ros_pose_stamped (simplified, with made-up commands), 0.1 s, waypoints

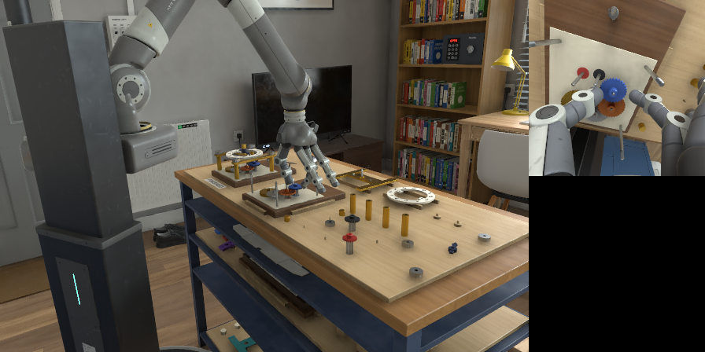R 367 -333 85, 0 0 -100, -30 -95 0, 37, tips 0 -32 175, 30 114 165, 0 28 178, -30 114 165. Base. Camera -692 -811 461, 84 46 -30, 47 -88 -5
pose: {position: {x: 0.3667, y: -0.3331, z: 0.0850}, orientation: {x: 0.988, y: -0.152, z: 0.001, w: 0.002}}
gripper: {position: 0.0371}
thumb: {thumb_x: 0.0000, thumb_y: -0.0321, thumb_z: 0.1754}
index: {index_x: 0.0303, index_y: 0.1144, index_z: 0.1653}
middle: {middle_x: 0.0000, middle_y: 0.0283, middle_z: 0.1777}
ring: {ring_x: -0.0303, ring_y: 0.1142, ring_z: 0.1655}
base: {forward: 0.0000, left: 0.0000, turn_left: 0.000}

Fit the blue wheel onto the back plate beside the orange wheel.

pose: {position: {x: 0.3666, y: -0.3330, z: 0.0850}, orientation: {x: 0.989, y: -0.151, z: 0.002, w: 0.003}}
gripper: {position: 0.0574}
thumb: {thumb_x: 0.0000, thumb_y: -0.0410, thumb_z: 0.1759}
index: {index_x: 0.0303, index_y: 0.1244, index_z: 0.1573}
middle: {middle_x: 0.0000, middle_y: 0.0383, middle_z: 0.1777}
ring: {ring_x: -0.0303, ring_y: 0.1252, ring_z: 0.1565}
